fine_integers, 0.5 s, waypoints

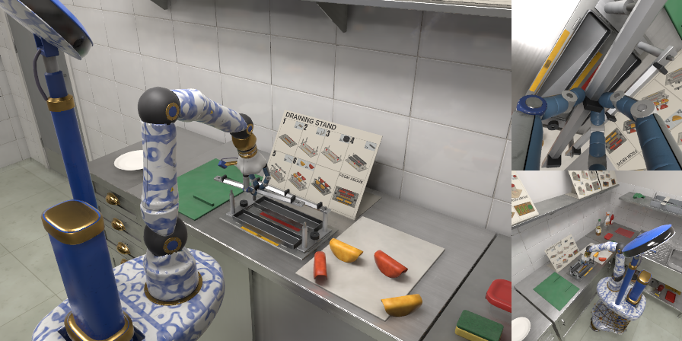R 461 42 1056, 30 4 -95, 94 15 30, 14, tips 0 -24 146, 9 6 146, -8 6 147. Base. Camera -490 -858 1816, 64 61 -47, 67 -74 -4
46077,4173,105633,19034,22177,3373,1394,0,-2396,14588,939,597,14631,-790,584,14691,0,0,0

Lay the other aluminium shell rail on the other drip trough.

45117,-127,103771,20314,20677,3391,1227,0,-425,13703,-1543,-908,12735,1784,-1024,12601,3,-5,0
